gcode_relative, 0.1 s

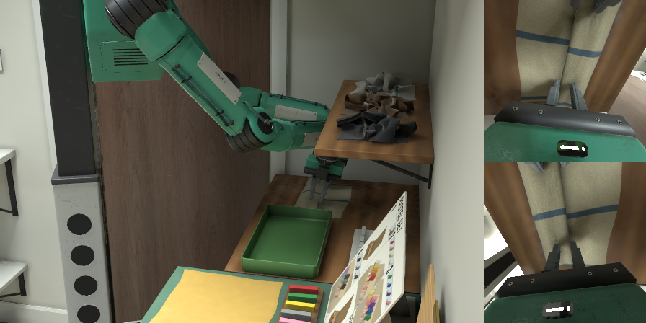R 571 15 833, -18 7 -98, 91 -36 -19, 22. L 625 136 834, -18 7 -98, -92 36 19, 22. Base. Camera 113 -1744 1629, 12 93 -35, 99 -13 -1

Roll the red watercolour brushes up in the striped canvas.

T1 G91 G1 X0.2 Y0.0 Z3.4 A-0.4 B-0.9 C0.0 S21.6
T2 G91 G1 X-0.5 Y0.2 Z3.1 A-0.3 B-0.9 C0.0 S22.3
